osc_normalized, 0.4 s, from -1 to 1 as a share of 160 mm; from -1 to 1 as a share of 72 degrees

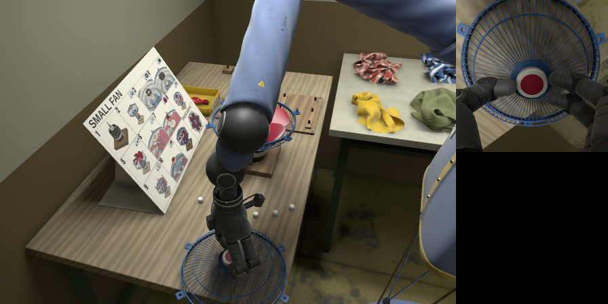R 556 300 48, -2 2 -100, -77 63 3, 42, tips 0 -32 159, 15 32 160, -15 32 160. Base. Camera 316 779 782, 34 -70 -62, -91 -41 -4

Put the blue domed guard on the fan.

[-0.001, -0.003, -0.060, -0.001, 0.002, 0.000, 0.47, 0.000, -0.038, 0.017, 0.000, 0.028, 0.008, 0.000, 0.023, 0.013, 0.000, 0.000, 0.000]
